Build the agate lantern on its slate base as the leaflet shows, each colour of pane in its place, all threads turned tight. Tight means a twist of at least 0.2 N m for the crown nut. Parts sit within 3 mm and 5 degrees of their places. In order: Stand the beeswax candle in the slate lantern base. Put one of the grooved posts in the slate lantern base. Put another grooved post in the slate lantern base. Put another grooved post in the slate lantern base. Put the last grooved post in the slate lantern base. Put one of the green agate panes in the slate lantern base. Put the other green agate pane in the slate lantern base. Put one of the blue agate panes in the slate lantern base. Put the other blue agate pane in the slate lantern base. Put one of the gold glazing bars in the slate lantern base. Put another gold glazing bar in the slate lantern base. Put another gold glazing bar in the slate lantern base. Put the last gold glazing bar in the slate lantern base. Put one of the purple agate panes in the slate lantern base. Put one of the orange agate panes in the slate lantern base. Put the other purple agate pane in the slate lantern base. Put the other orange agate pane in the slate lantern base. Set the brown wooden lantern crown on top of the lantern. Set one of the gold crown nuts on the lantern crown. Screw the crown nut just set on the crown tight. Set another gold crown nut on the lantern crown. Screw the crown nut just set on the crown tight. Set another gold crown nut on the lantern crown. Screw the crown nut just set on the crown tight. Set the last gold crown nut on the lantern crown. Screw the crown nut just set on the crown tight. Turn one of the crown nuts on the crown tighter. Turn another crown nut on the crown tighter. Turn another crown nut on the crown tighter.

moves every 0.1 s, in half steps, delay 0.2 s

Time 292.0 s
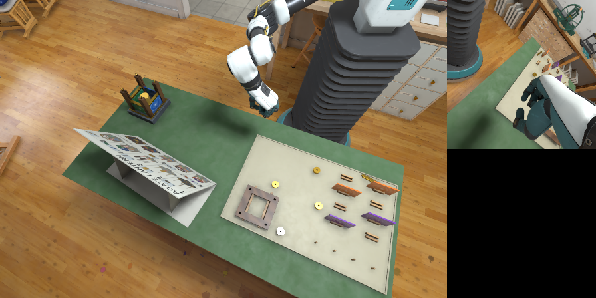C562 R531663372487599498595512470006t517532606i518563608m507543574r490541566l478539559e536627452

B509551505
B509547505
B508541504
B507535504
B505528503
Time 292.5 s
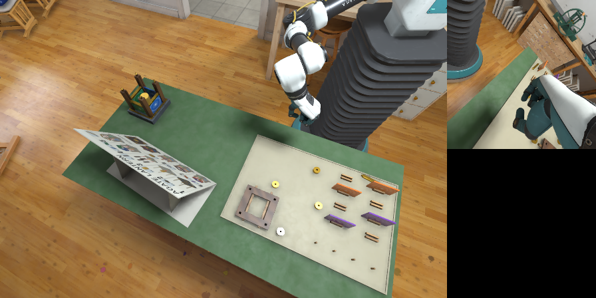C562 R563663363487599498595512472006t517532606i518563608m507543574r490541566l478539559e566627442

B504521502
B503515501
B501508501
hold
hold
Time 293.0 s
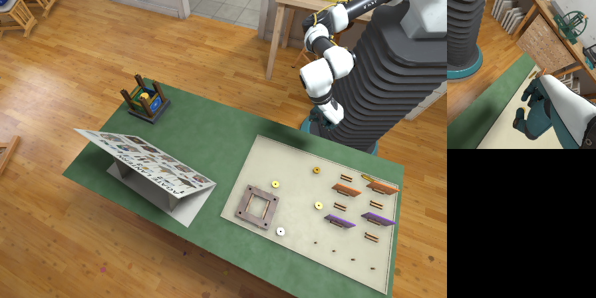C562 R578663359487599498596512473006t517532606i518563608m507543574r490541566l478539559e580627438

hold
hold
hold
R517500491500516500500t500499500i500501500
R531506480501534498500
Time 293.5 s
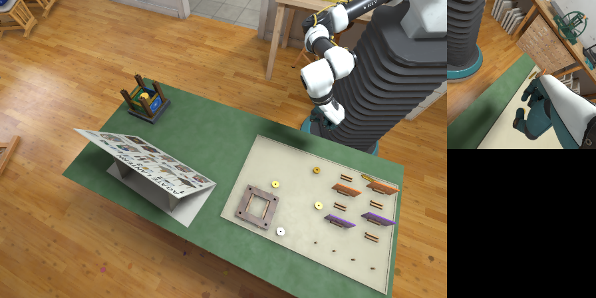C562 R578663359488599498596511473006t517532606i518563608m507543574r490541566l478539559e581627438

R545510470499550496500
R554512462499560496500
R561514458499566496500
R561514458497568497500
R561514458497568497500
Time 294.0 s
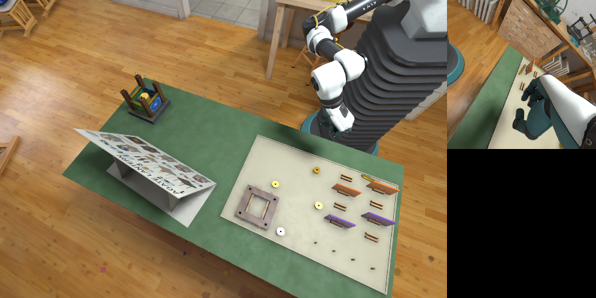C562 R587666353490599502582510443008t517531606i518564608m507543574r490541566l478539559e582630440

R561514458497566497500
R561518458497566497500
R559520457496566499500
R559522457496568499500
R560524460496568499500
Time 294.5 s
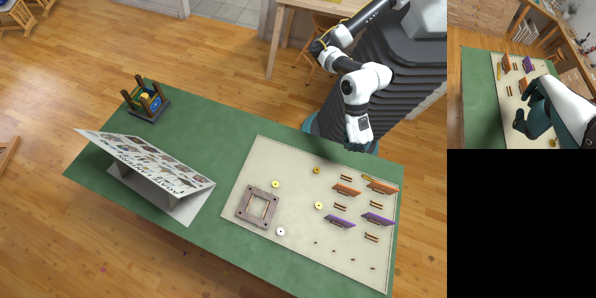C562 R603671342496600505534506406008t517531606i518564608m507543574r490541566l478539559e596650435

R560528462496566501500
R560536460496566501500
R560548462498566501500
R557560465498562501500
R541568475499542504500
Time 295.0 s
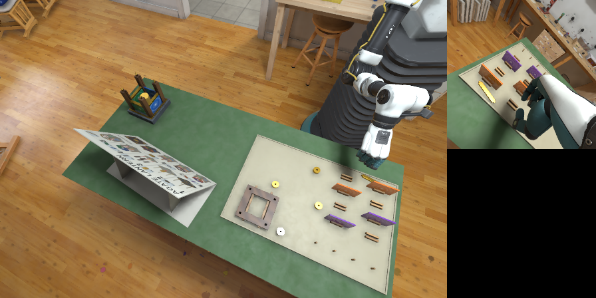C562 R618678330501600502473502404008t517531606i518564608m507543574r490541566l478539559e635669421

R522570490499520504500
R506556500
R501536502
R502516501
hold
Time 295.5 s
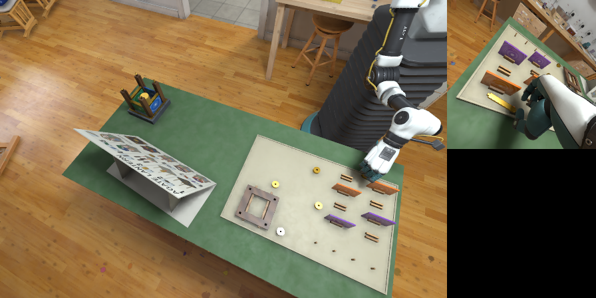C562 R627695325500600500443500418008t517531606i518564608m507543574r490541566l478539559e655671420

R504498501
hold
hold
hold
R501508502
R499520502
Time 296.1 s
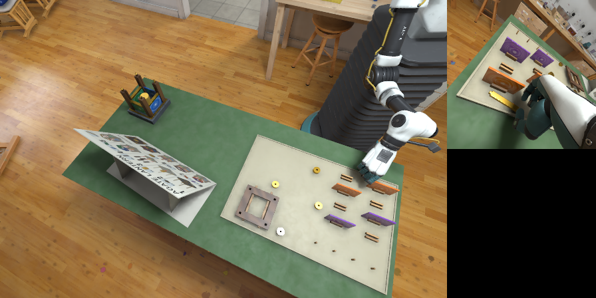C562 R627698325500600500443500418008t517531606i518564608m507543574r490541566l478539559e655671421

R499524502
R501520502
R501510502
hold
R502496501
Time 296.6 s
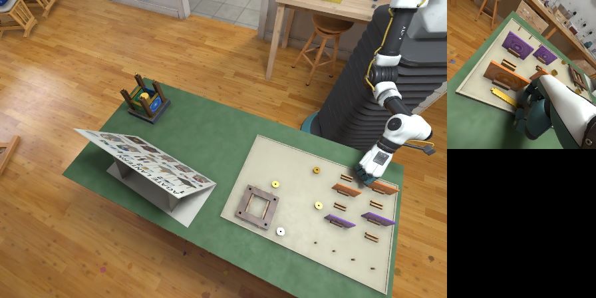C562 R626703325500600500443500418008t517531606i518564608m507543574r490541566l478539559e654671422

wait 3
R502498501
R502502501
R502506501
R501508502
R501508502
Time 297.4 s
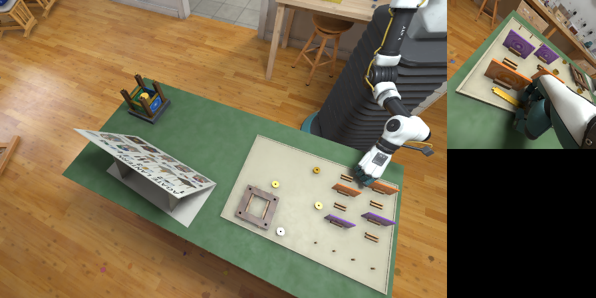C562 R626704325500600500443500418008t517531606i518564608m507543574r490541566l478539559e655672422

R501496502t500499501
Rt500499502
hold
hold
hold
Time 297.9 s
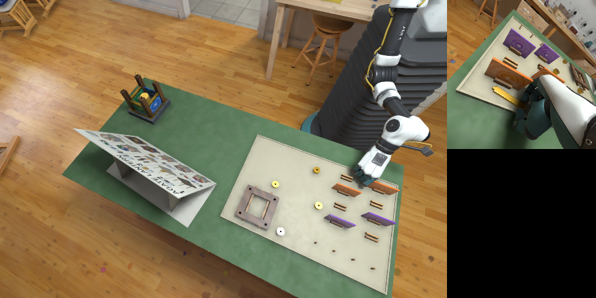C562 R626705325500600500443500418008t517531606i518564608m507543574r490541566l478539559e654672422

hold
Rt500505500i500495500
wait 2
Ri501495500
Rt500498500i501495500
Ri500499500
Rt500501498i500497497m500500499r500500498l501500499
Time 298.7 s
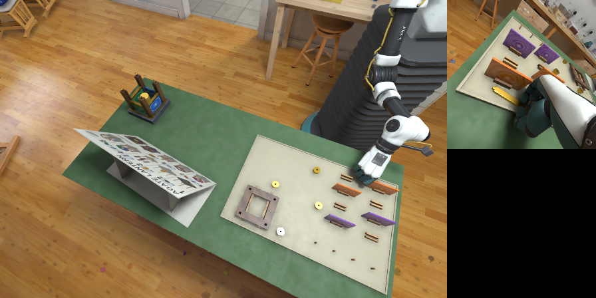C562 R626705325500600500443500418001t517535606i518559608m507543574r490541566l478539559e654672422

Ri500499498m500500497r500500497l501501498
Rt501504499i501497499l501500497
R502498501i501496499m500500497r500500497
Rt501504499i501495498m500500497r500500497l500500498
Rt501505498i501494497m500500497l500500498
Rt501506498m500500497r500500497l500501498
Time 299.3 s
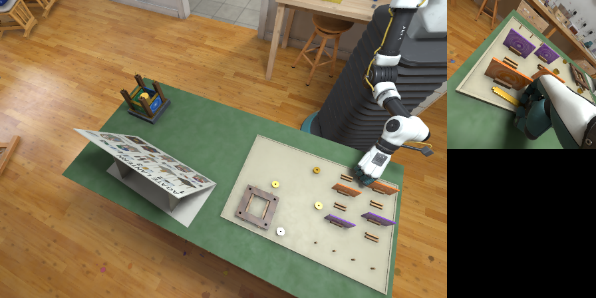C562 R626705325500600500443500418001t518534606i519557608m507543571r490541563l479539557e654672422

Rt501507498i501493497m500500497l500501498
hold
Rt501508497i501492496m500500497r500501497l500501498
hold
R499494502
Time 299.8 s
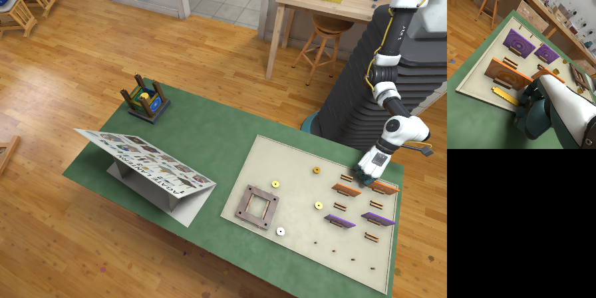C562 R626705325500600500443500418001t518534606i519557608m507544566r490540560l479540554e654672422

R494488505m500501498r500501498l500501498
R484486510500500500500
R472488516
R460492521500498500500
R453494525500494500500
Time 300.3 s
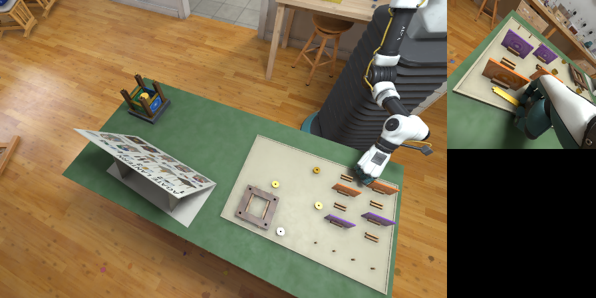C562 R625703325500600500444500417001t518535606i518557608m507544563r490542556l478542551e653672423

R446494525500492500500
R446496527500492500500
R446496525500492500500
R446496527500490500500
R446494527500490500500
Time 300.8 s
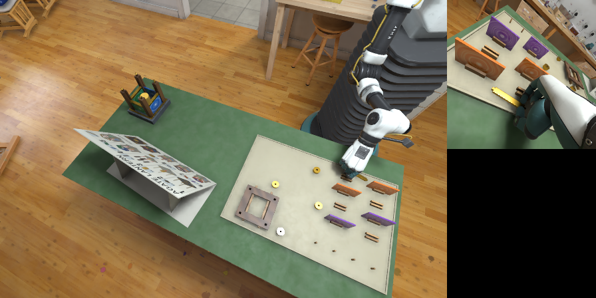C562 R612703331500600500448500415001t518534606i518557608m507545563r490542556l478542551e640672429

R446496527500492500500
R446494525500492500500
R446496525500494500500
R446496525500496500500
R444496527
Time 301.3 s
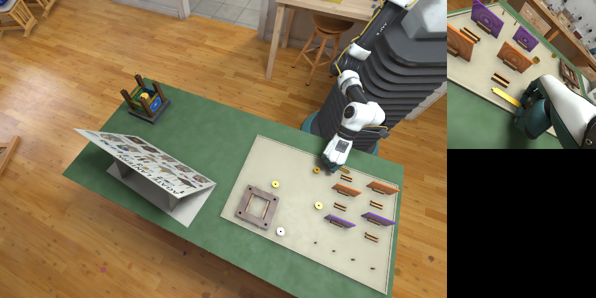C562 R597703338500600501455501411001t518534606i518557608m507545563r490542556l478542551e622669437

R444496525500498500500
R447498523
R448498520
R450498512499498502500
R454498507
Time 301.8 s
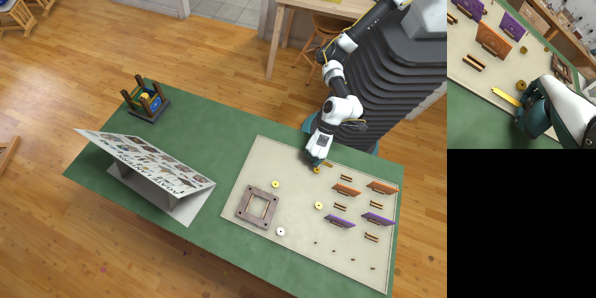C562 R581703344501600501457501410001t518534606i518557608m507545563r490542556l478542551e607662445

R455500505
R455500505
R459500504
R472498504
R487496502
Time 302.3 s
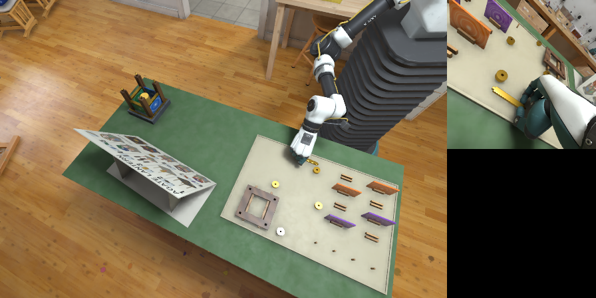C562 R568704346500600501458501409001t518534606i518557608m507545563r490542556l478542551e599656446

hold
hold
hold
hold
hold
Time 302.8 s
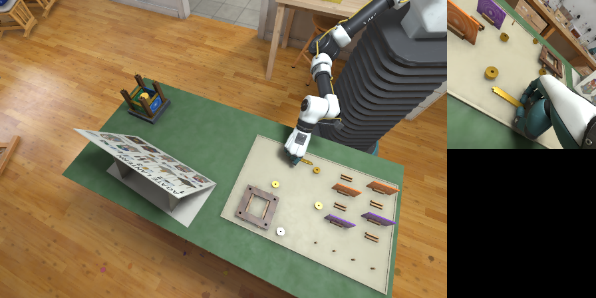C562 R564704346500600500458500409001t518534606i518557608m507545563r490542556l478542551e597654446

R501500502
R501504502
R502506501
R502496501
hold
hold
